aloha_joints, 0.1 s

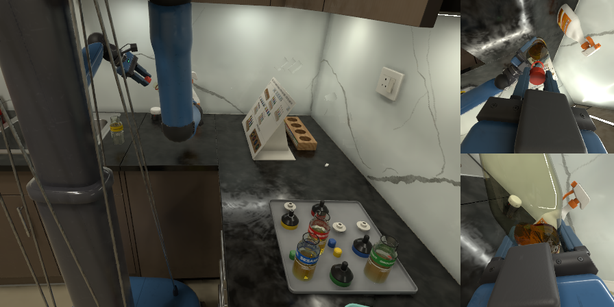R joints 1 -2 85 82 -25 -134, 619 -131 161, 90 41 -16, 38 -55 74, 78. L joints -13 9 119 30 -90 99, 526 -7 296, 40 -61 -68, 83 -6 55, 31. Torso joints 830. Base. Camera -675 -368 616, 88 -1 -48, 1 -100 5
[-0.235, 0.153, 2.080, 0.528, -1.566, 1.722, 0.33, 0.019, -0.028, 1.487, 1.425, -0.444, -2.341, 0.83, 0.830, 0.000, 0.000, 0.000]

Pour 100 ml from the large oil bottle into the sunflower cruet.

[-0.169, 0.060, 2.127, 0.532, -1.502, 1.498, 0.27, 0.017, -0.032, 1.494, 1.422, -0.442, -2.342, 0.79, 0.830, 0.000, 0.000, 0.000]
